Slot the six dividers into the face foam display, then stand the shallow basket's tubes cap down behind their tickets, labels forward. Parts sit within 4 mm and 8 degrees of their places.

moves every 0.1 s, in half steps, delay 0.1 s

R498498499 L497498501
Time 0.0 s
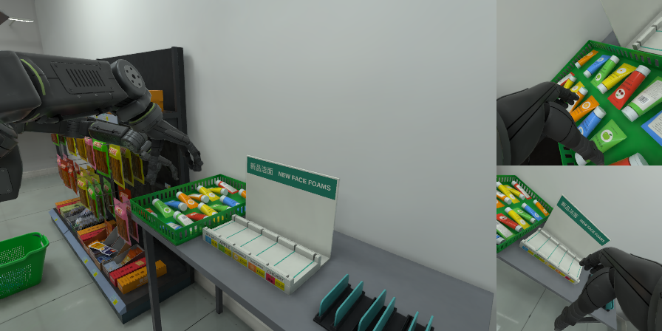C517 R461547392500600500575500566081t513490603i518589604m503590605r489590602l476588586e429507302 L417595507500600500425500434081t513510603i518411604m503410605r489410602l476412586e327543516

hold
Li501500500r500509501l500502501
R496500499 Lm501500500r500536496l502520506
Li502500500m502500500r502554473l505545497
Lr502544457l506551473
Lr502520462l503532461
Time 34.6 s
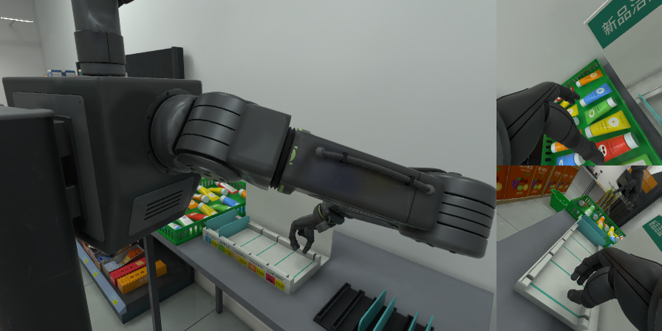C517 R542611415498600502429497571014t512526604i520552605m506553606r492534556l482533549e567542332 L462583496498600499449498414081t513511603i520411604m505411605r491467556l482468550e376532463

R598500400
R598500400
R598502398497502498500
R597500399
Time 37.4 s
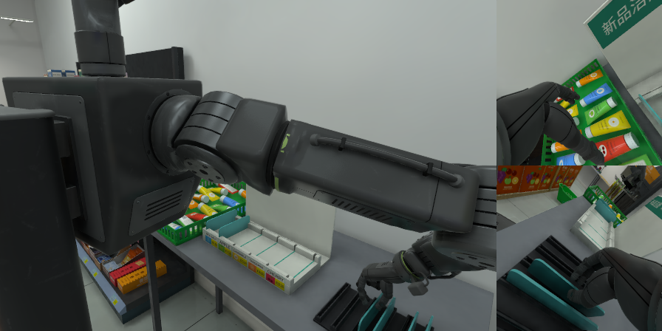C517 R576623381500600500430500571014t512526604i520552605m506553606r492534556l482533550e565535314 L462583496497600499449498414081t513511603i520411604m505411605r491467556l482468550e376532463

hold
hold
hold
Rt500505500i500494500m500494500
hold
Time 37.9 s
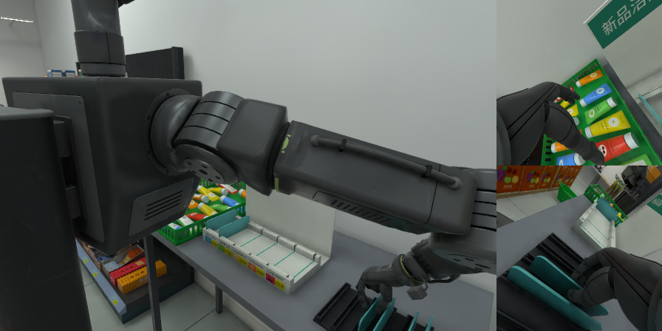C517 R576624381500600500430500571014t512526604i520552605m506553606r492534556l482533550e565536315 L462583496497600499449498414081t513511603i520411604m505411605r491467556l482468550e376532463

Rt500505500i500494500m500494500
Rt500505500i499494500m500494500
Rt500504500m500494500
Rt500502499i499498499m499498499
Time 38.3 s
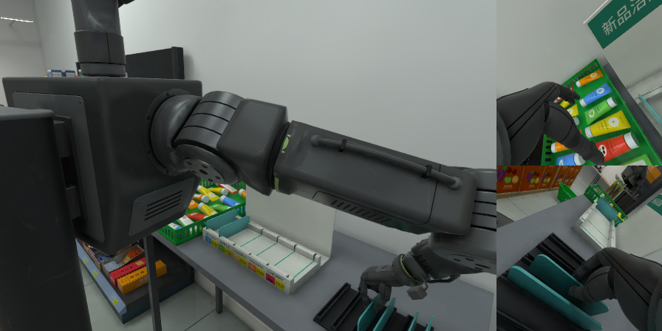C517 R576624381500600500430500571002t512531605i520545606m506546606r492534556l482533550e565536315 L462583496497600499449498414081t513511603i520411604m505411605r491467556l482468550e376532463

Rt501507497i499497498m499498497r500500499l500500499
Rt501509496i499497498m499497497r500500497l500500498
R498490499t502511497i500497499m500496499l501500498
R497472498t502510497m500496499l501500498
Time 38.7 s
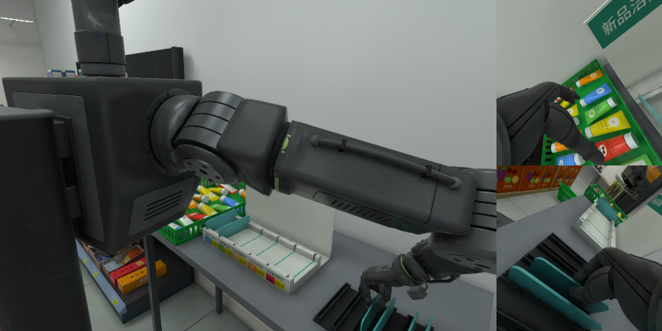C517 R576624381500600500430500571000t512531604i519543606m505544605r492534554l482533548e565536315 L462583496497600499449498414081t513511603i520411604m505411605r491467556l482468550e376532463

R496448499r500500498l501500498
R496424499
R485416514
R464420534502498501500t501510497r500500498l500500498
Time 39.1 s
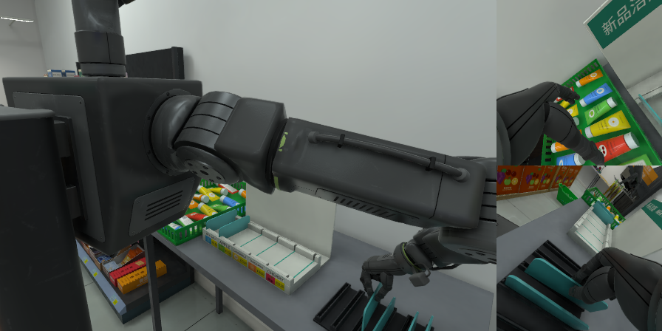C517 R575615381501600500430501571000t512531605i520542606m505544605r492533552l483533546e565532312 L462583496497600499449498414081t513511603i520411604m505411605r491467556l482468550e376532463

R441440557
R423466576502498504500
R410486588
R406496593r500501499l500501499
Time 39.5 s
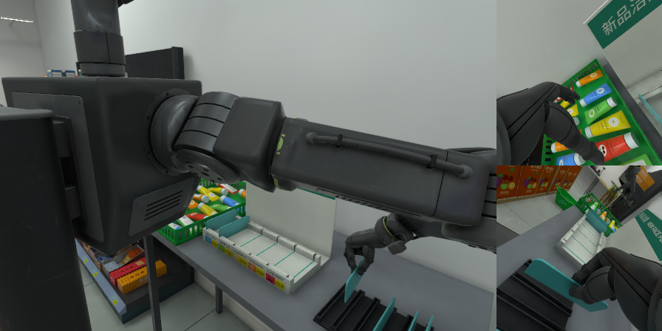C517 R564606393500600500429499571000t512531605i520542606m505544605r492533550l482533545e566531314 L462583496497600499449498414081t513511603i520411604m505411605r491467556l482468550e376532463

R403498594503500502500e512534564
R403496594e510536570
R403498594503498502500e508534579
R403498594503498502500r500501499
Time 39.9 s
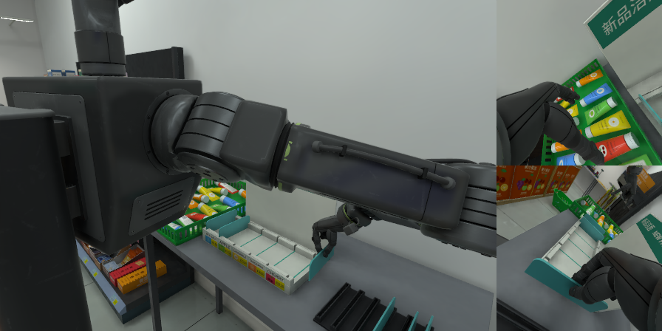C517 R549606408499600501429498571000t512531605i520542606m505544605r492534549l482534544e567535322 L462583496497600499449498414081t513511603i520411604m505411605r491467556l482468550e376532463

R403498594505498503500
R403498594
R404498592503500502500
R404498592503500502500
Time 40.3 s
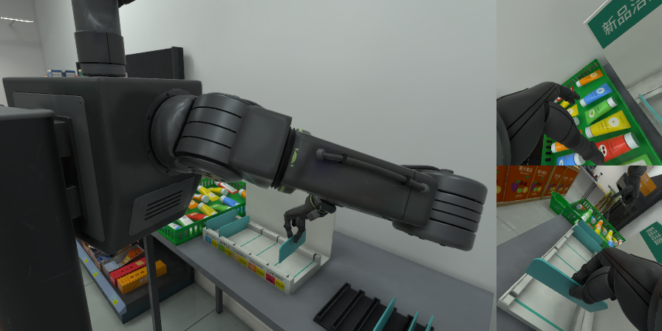C517 R530606426497600503428496570000t512531605i520542606m505544605r492535548l482534544e566544341 L462583497497600499449498414081t513511603i520411604m505411605r491467556l482468550e376532463

R404498592503500502500e476530605
R404498592503498502500e469526608
R404498592503498502500e463520609
R406500590503500502500
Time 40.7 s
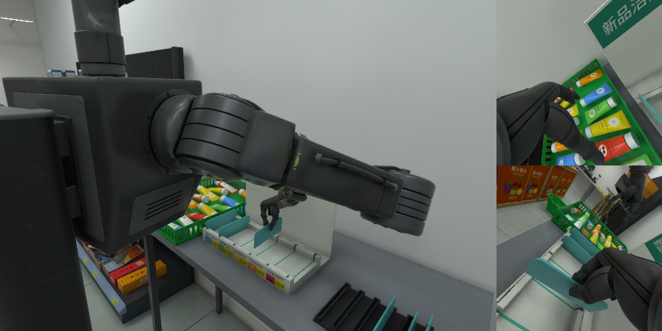C517 R516606441495600504428494569000t512531605i520542606m505544605r492535548l482534544e563547355 L462583497497600499449498414081t513511603i520411604m505411605r491467556l482468550e376532463

R421510574503500502500
R447524548
R474528523
R491520506503500499500
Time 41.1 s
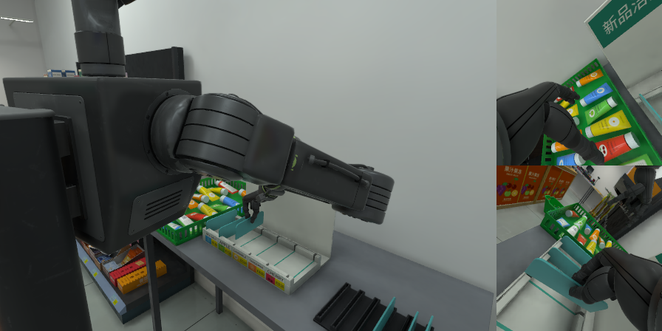C517 R503609453494600504428493569000t512531605i520542606m505544606r492535548l482534544e555552371 L461583497498600499449498414081t513511603i520411604m505411605r491467556l482468550e376532463

hold
R501500498
hold
hold
hold
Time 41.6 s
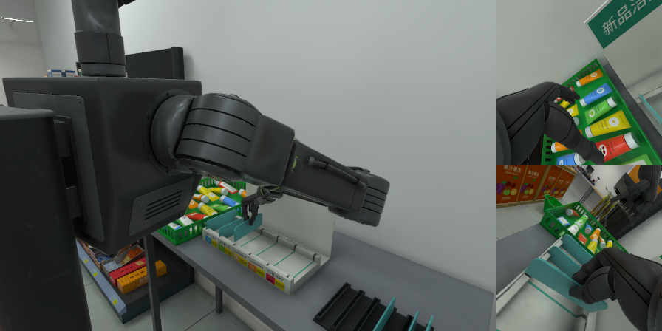C517 R503610454494600505428492569000t512531605i520542606m505544606r492535548l482534544e555553371 L461583497498600499449498414081t513511603i520411604m505411605r491467556l482468550e375532463

hold
R501498496
hold
R501498496
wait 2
R499504497501508498500
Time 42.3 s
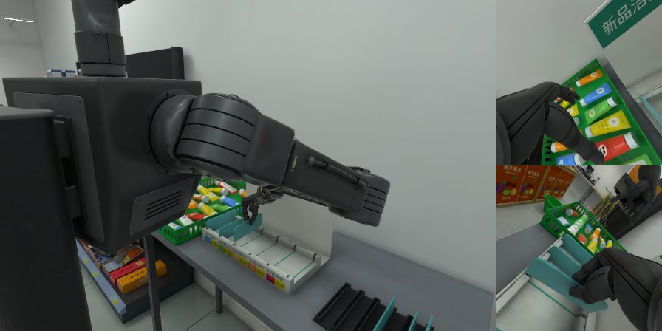C517 R503610453494600506428492569000t512531605i520542606m505544606r492535548l482534544e555553371 L461583497498600499449498414081t513511603i520411604m505411605r491467556l482468550e375532463

R499508497499516497500
R499514497499518497500
R499516497499514497500
R499518497
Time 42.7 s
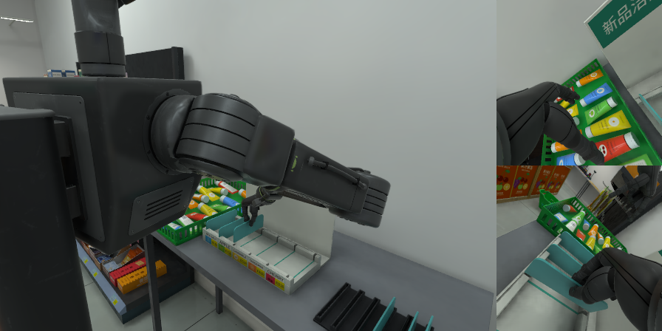C517 R503612453496600506433493574000t512531605i520542606m505544606r492535548l482534544e554554370 L461583497498600499449498414081t513511603i520411604m505411605r491467556l482468550e375532463

R499516497501504498500
hold
hold
Rt502511497i500499499m500497499
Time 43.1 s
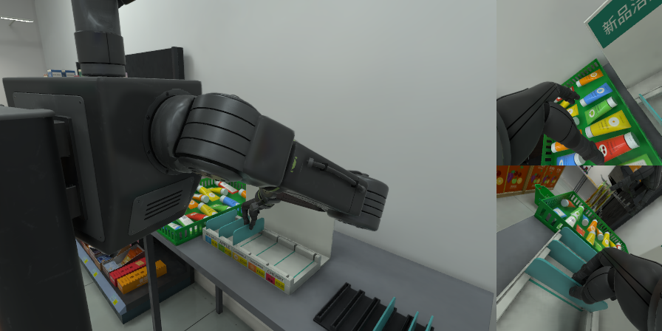C517 R503614453497600506435494576000t512531605i520542606m505544605r492535548l482534544e554555370 L461583497498600499449498414081t513511603i520411604m505411605r491467556l482468550e376532463

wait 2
R499492497
R499484497
R498476499
R498474499
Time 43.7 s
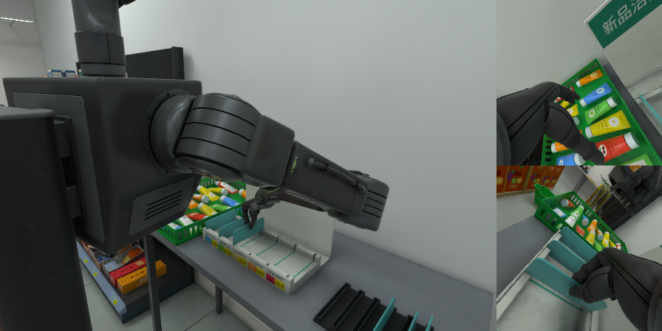C517 R503613453497600506435494576000t512531605i520543606m506545606r492535548l482534544e554554370 L461583497498600499449498414081t513511603i520411604m505411605r491467556l482468550e376532463

hold
R498490496
hold
hold
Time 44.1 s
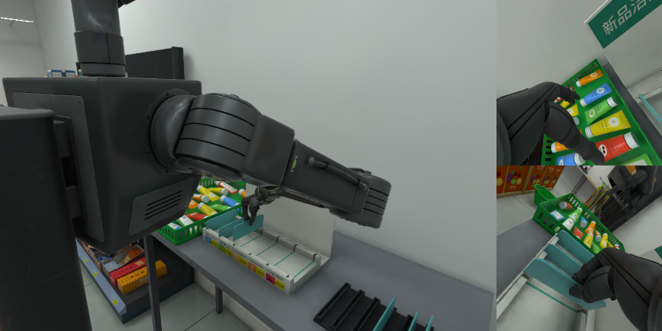C517 R503610453497600506435493576000t512531605i520542606m506545606r492535548l482534544e555553370 L461583497498600499449498414081t513511603i520411604m505411605r491467556l482468550e375532463

hold
R499504497501504496500 L499498497
R499510497503506492500
R499514497504506491500
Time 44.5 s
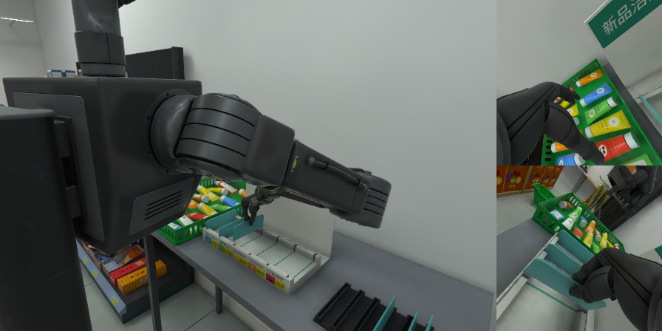C517 R503611453498600506436494577000t512531605i520542606m506545606r492535548l482534544e555553370 L461583497498600499449498414081t513511603i520411604m505411605r491467556l482468550e375532463

R499516497e496504502
R499514497502502497500t503511496m499495497e498502503
R501512498
R501508498
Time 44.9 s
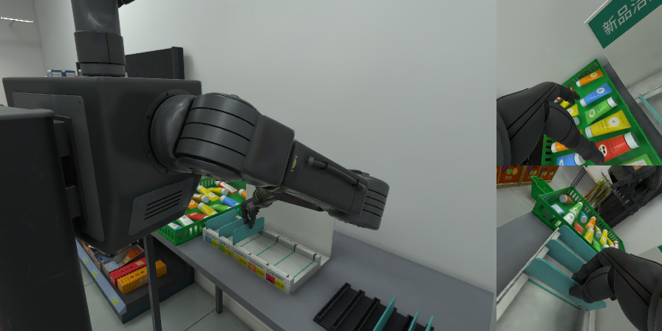C517 R503613453502600508438495578000t512531605i520542606m506544606r492535548l482534544e554554370 L461583497498600499449498414081t513511603i520411604m505411605r491467556l482468550e375532463

hold
hold
hold
Rt503515495i499497499m499494498
R499502497t505526488i497491496m499489494r500500501l500500501
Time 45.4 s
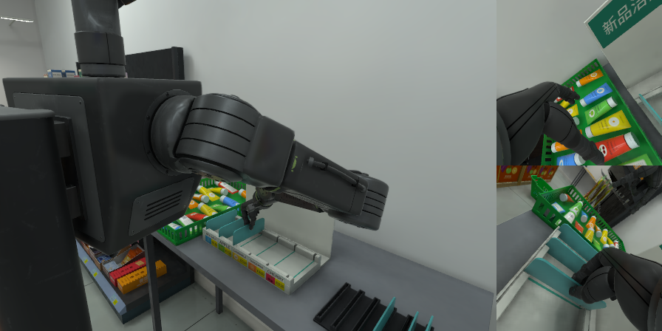C517 R503614454502600508438495578000t512532605i520542606m505545606r492535548l482534544e554554370 L461583497498600499449498414081t513511603i520411604m505411605r491467556l482468550e375532463

R499510497t507537478i495485493m498483490
R498520496t507538475i495483491m498481488r499501499l500501500
R498526496t508539475m496481488l500501499
R498528496i494482491
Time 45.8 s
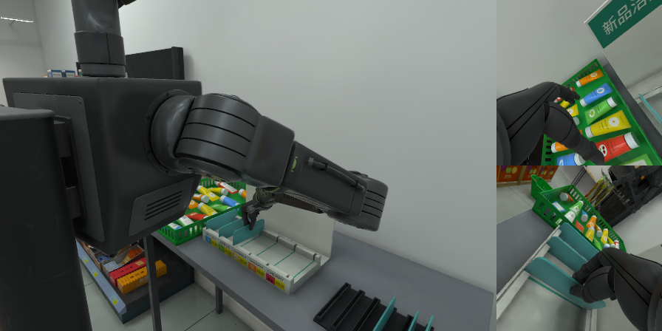C517 R503616454502600508438495578000t512533604i520542606m506544606r492535549l482534544e554555370 L461583497498600499449498414081t513511603i520411604m505411605r491467556l482468550e375532463

R498522496l500500499
hold
R499506497500502500500
hold
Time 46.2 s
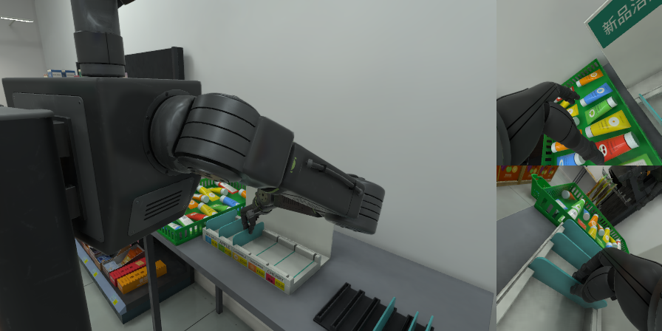C517 R503619454502600508438495578000t512534604i521543606m506545606r491536548l481535543e553557370 L461583496498600499449498414081t513511603i520411604m505411605r491467556l482468550e375532463

hold
hold
Rt504521491i497490496m498489495
R499504497t500499500i500499500m500499500
Ri500501500m501501500
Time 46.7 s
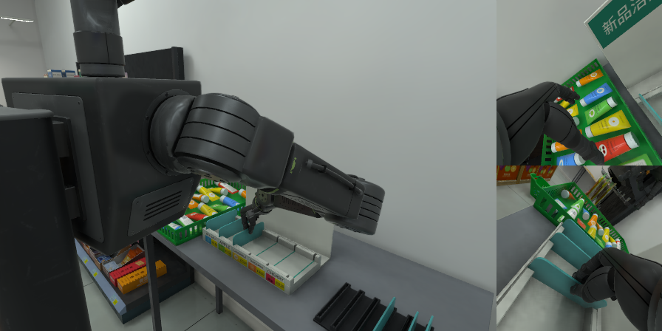C517 R503619454502600508438495579000t512534604i521543606m505545606r491536548l481535543e553557370 L461583496498600499449498414081t513511603i520411604m505411605r491467556l482468550e376532463

R499498497t500499499i499502500m501501499
R499482497t501499499i500503500m500502499
R502464494t501499500i501507502m500503500
R514450483t501494500i500509499m500507500r500500501l501499502
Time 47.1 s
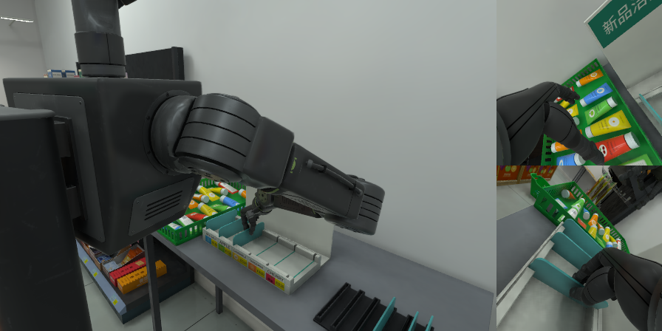C517 R503619454502600508438495579002t511530604i520543606m506546606r491536548l481535543e553557370 L461583497498600499449498414081t513511603i520411604m505411605r491467556l482468550e376532463

R530448465500498500500t501494500i500513499r501497503l501498503
R554462440499496502500t501497500i500509499r500498505l500498505
R575480420i500503500m500501500r500499503l500500503
R586494408497496501500i499498500r500500502l500500502
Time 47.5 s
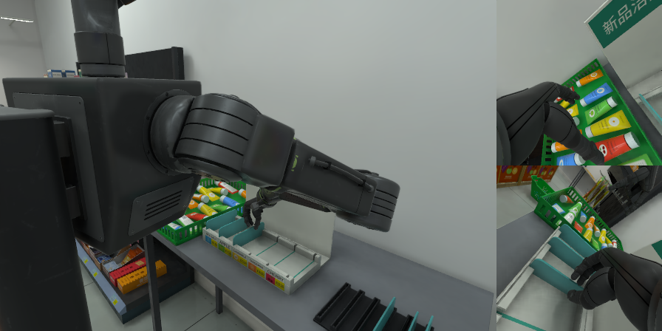C517 R508611449502600508438495578016t512525604i520555605m506553606r492534551l482533546e558552364 L461583497498600499449498414081t513511603i520411604m505411605r491467556l482468550e375532463

R589500404497494501500r500500502l501500501e537460404
R590502402494494501500l500500501
R590502402496494502500r500500502l500500501
R590502402494494501500r500500502l500500501
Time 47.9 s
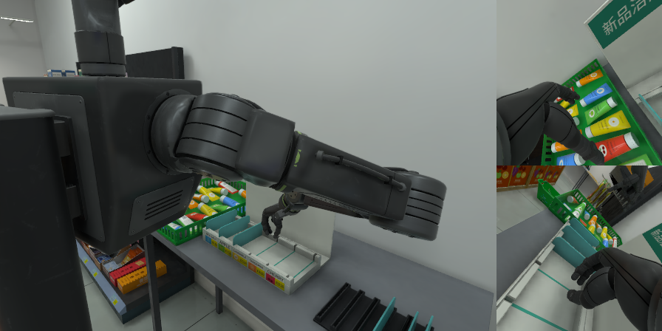C517 R525610431501600507435496576015t513526604i520553605m506553606r492534554l482533548e566544343 L461583496498600499449498414081t513511603i520411604m505411605r491467556l482468550e375531463

R589502404
R589502404497496501500l501500501
R589502404497496501500
R590500402496494499500
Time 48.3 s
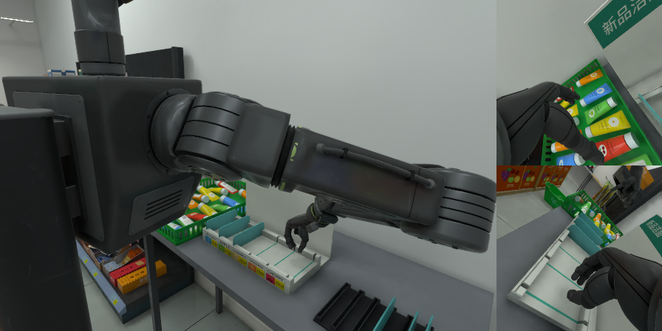C517 R538610416501600505433497574015t513526604i520553605m506553606r492534555l482533549e567540331 L461583497498600499449498414081t513511603i520411604m505411605r491467556l482468550e375531463

R589500404496494499500
R589502404496494499500
R586502404497494501500
R589502404497494501500
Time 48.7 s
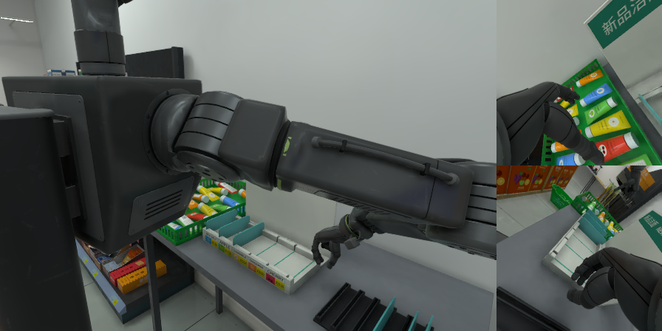C517 R554611400501600503431498572015t513526604i520553605m506553606r492534555l482533550e566534318 L462583496498600499449498414081t513511603i520411604m505411605r491467556l482468550e376531463

R588500405497496501500
R588500405496496499500
R582502411496496499500
R561512430497496501500
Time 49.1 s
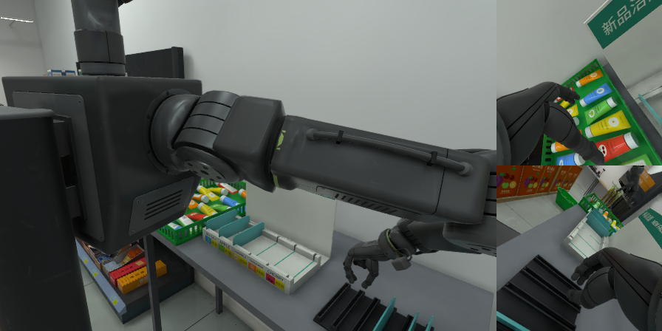C517 R570611383500600502429499570015t513526604i520553605m506553606r492534555l482533550e564529310 L462583496498600499449498414081t513511603i520411604m505411605r491467556l482468550e376531463

R538520456
R516518480
R506510492
R499502497498500499500
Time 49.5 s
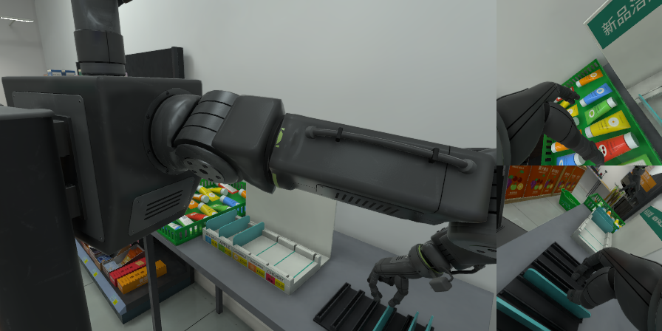C517 R579614374499600501428499569015t513526604i520553605m506553606r492534555l482533550e564529309 L462583496497600499449498414081t513511603i520411604m505411605r491467556l482468550e376531463

hold
hold
hold
hold
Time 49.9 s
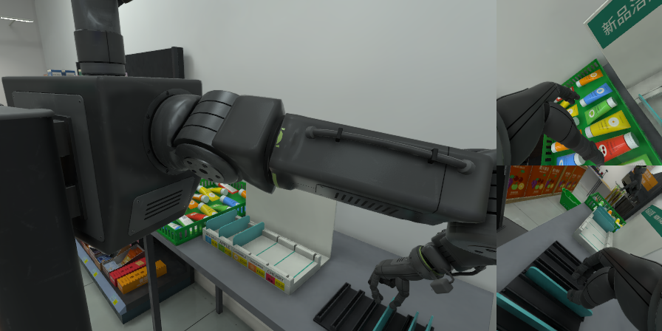C517 R579614374500600500428500569015t513526604i520553605m506553606r492534555l482533550e564529309 L462583496497600499449498414081t513511603i520411604m505411605r491467556l482468550e376531463

hold
R497500501
R494500501
hold
hold
R498498499
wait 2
R500508500
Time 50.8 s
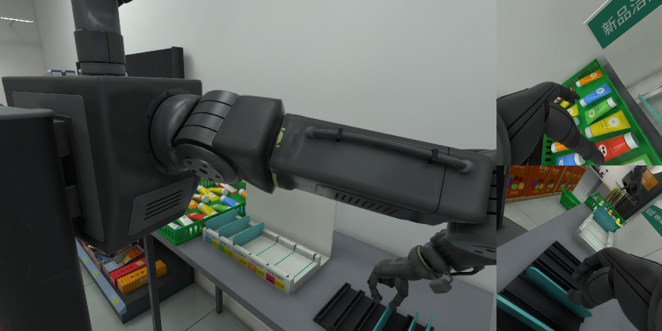C517 R579614374500600500428500569015t513526604i520553605m506553606r492534555l482533550e564529309 L462583496497600499449498414081t513511603i520411604m505411605r491467556l482468550e376531463

R501520498500498500500
R501532498
R498538499
R497538501
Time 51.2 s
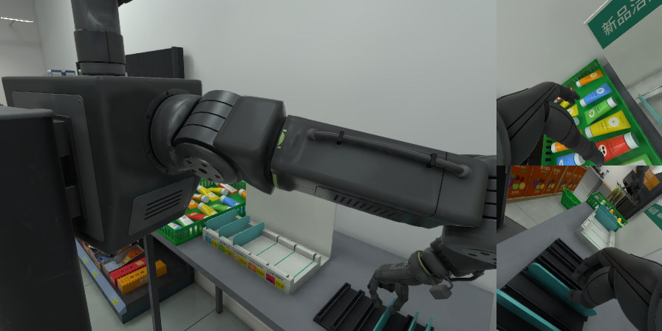C517 R579618374499600500427500568015t513526604i520553605m506553606r492534555l482533550e564531311 L462583496497600499449498414081t513511603i520411604m505411605r491467556l482468550e376531463

R498534499e503514517
hold
R498508499
hold
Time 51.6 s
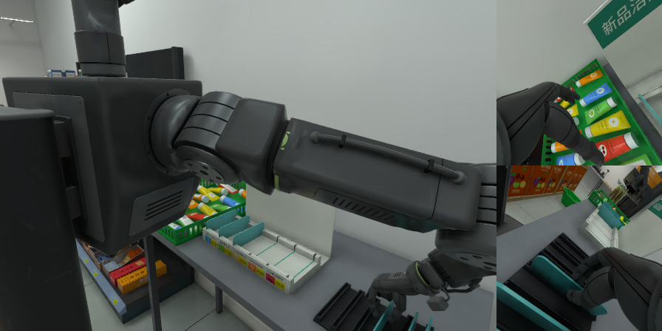C517 R579624374499600500427500568015t513526604i520553605m506553606r492534555l482533550e565534313 L462583496497600499449498414081t513511603i520411604m505411605r491467556l482468550e376532463

hold
hold
Rt500504500i500495500m500494500
hold
Rt500504500i500495500m500494499
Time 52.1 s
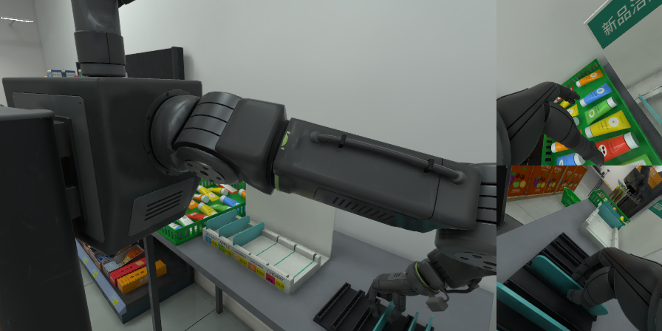C517 R579624374500600500427500568011t513527604i520550606m506550606r492534555l482533550e565534313 L462583496497600499449498414081t513511603i520411604m505411605r491467556l482468550e376532463

Rt500504500i500494500m500494499
Rt500504500i500495500m500494500
Rt500504500i500495499
R498488499t500503499i500498499m499499499
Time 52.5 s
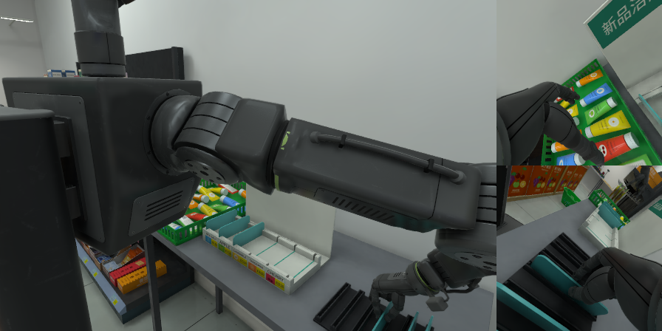C517 R579624374500600500427500568001t513530605i520545606m506544606r492534555l482533550e565534313 L462583496497600499449498414081t513511603i520411604m505411605r491467556l482468550e376532463

R498472499t501508497i499497498m499498497r500500498l500500499
R498448499i499498499l500500498
R497424501t501509497i499496499m500495498r500500497
R484416513t501507498l500500498
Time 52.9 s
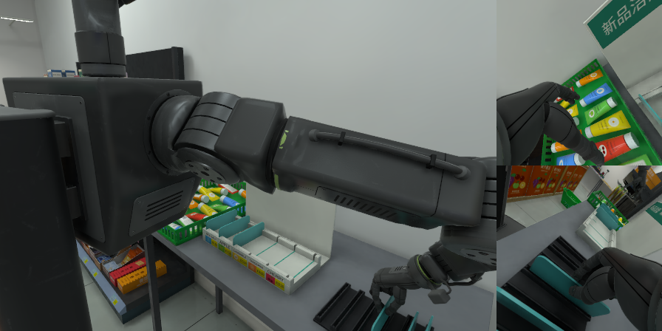C517 R579618374500600500427500568000t513532604i520545605m505544605r492534554l482533548e565532312 L462583496497600499449498414081t513511603i520411604m505411605r491467556l482468550e376532463

R463422535i499495498r500500498l500500498
R441442561502502501500r500500498
R424468581t500508498i499496499m499496498r500500498l501501498
R413486593503502502500
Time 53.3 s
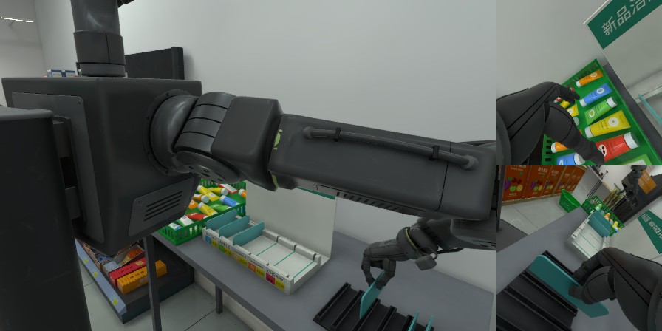C517 R572606381500600500428500569000t513531604i520544605m506543605r492534551l482533546e564527308 L462583496497600499449498414081t513511603i520411604m505411605r491467556l482468550e376532463

R408496597
R405498597503502502500r500501498l500501499
R405498597503502502500e513534565
R405498597505502503500e513530572
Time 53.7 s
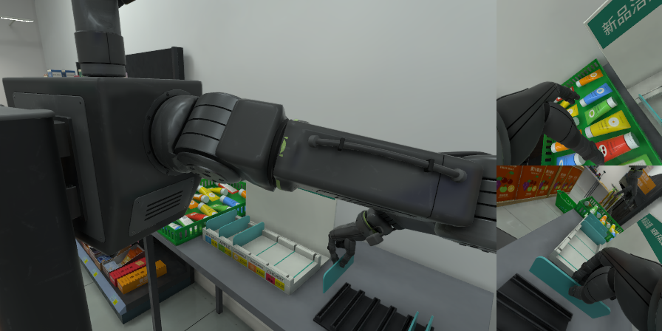C517 R557606398499600501428498570000t513531605i520544606m505544605r492534549l482535545e566531315 L462583497497600499449498414081t513511603i520411604m505411605r491467556l482468550e376532463

R405498597e510534580
R405500597e506538587
R405498597503502502500e502534592
R405498597
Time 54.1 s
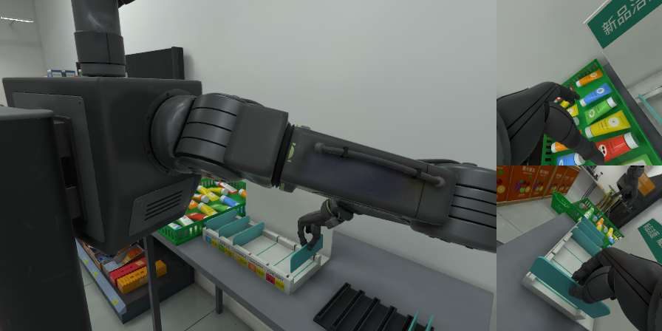C517 R541606415497600502429496570000t513531605i520544606m505544605r492534549l482535544e568537328 L462583496497600499449498414081t513511603i520411604m505411605r491467556l482468550e376532463

R405498597505502503500
R407500596
R408502594
R424510578504502501500
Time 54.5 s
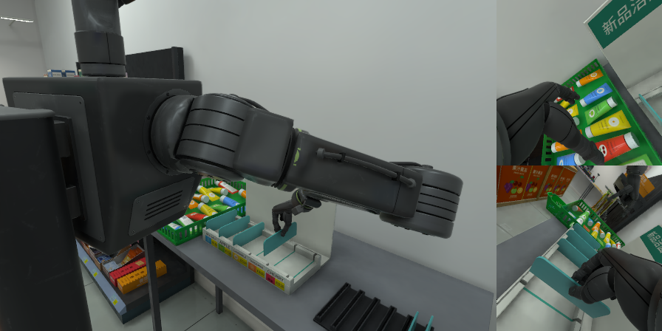C517 R525606432496600504429494570000t513531605i520544606m505544605r492534549l482535544e566543345 L461583497497600499449498414081t513511603i520411604m505411605r491467556l482468550e376532463

R446524553
R473526525
R490520508
hold
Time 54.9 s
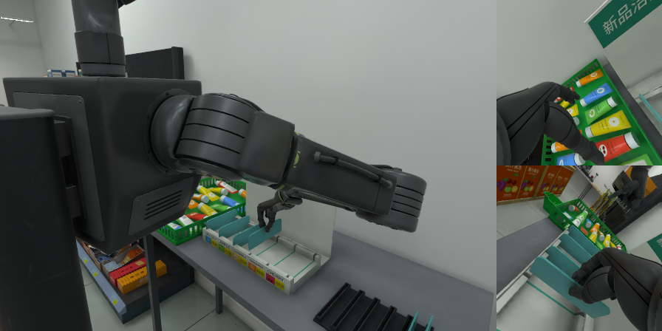C517 R516610442495600505430493571000t513531605i520544606m505544605r492534549l482535544e562548357 L461583497498600499449498414081t513511603i520411604m505411605r491467556l482468550e375532463

hold
hold
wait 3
R501498496
hold
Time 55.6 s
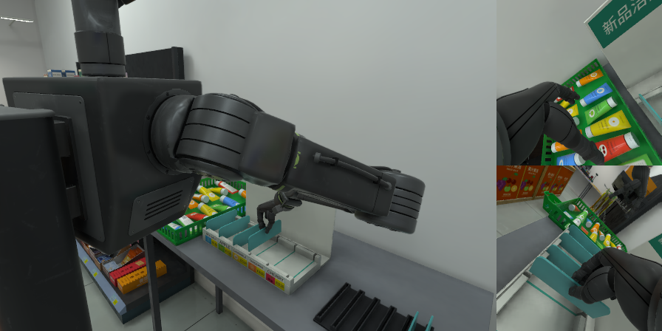C517 R516610442496600506430493571000t513531605i520544606m505544605r492534549l482535544e562549358 L461583497498600499449498414081t513511603i520411604m505411605r491467556l482468550e375532463

hold
hold
R501502498494494505500
R500506500490490508500
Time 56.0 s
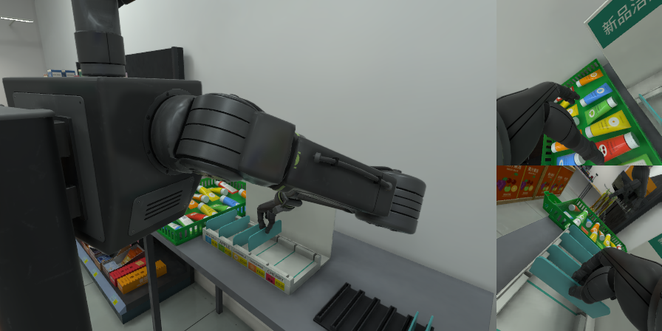C517 R516610442496600506430493571000t513531605i520544606m505544605r492534549l482535544e562549357 L461583497498600499449498414081t513511603i520411604m505411605r491467556l482468550e375532463

R500512500489490509500
R500514500493494507500
R498516499495496504500
R499514497
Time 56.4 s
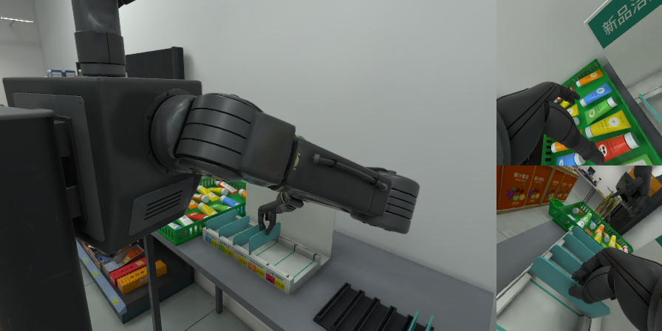C517 R516612442491600500427493568000t513531605i520544606m505544605r492534549l482535544e561550360 L461583497498600499449498414081t513511603i520411604m505411605r491467556l482468550e375532463

hold
hold
hold
Rt501512495i499495497m500495497r500501500
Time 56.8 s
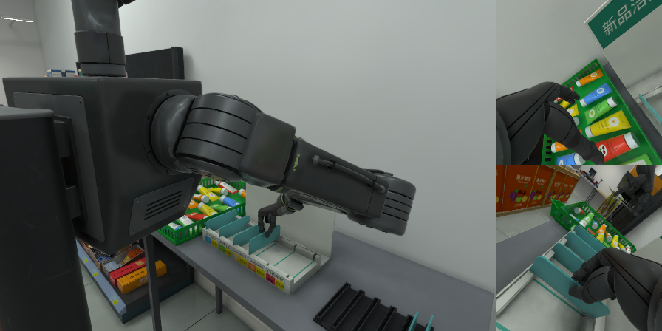C517 R516614442490600499426494567000t512531605i520544606m505543605r492534549l482535544e560551360 L461583497498600499449498414081t513511603i520411604m505411605r491467556l482468550e375532463

R499502497t503524489i497489495m499489494
R499510497t505534479i496483491m498484489
R498520496t506536477i495481490m498482488r499501499l500500499
R498528496t506535478
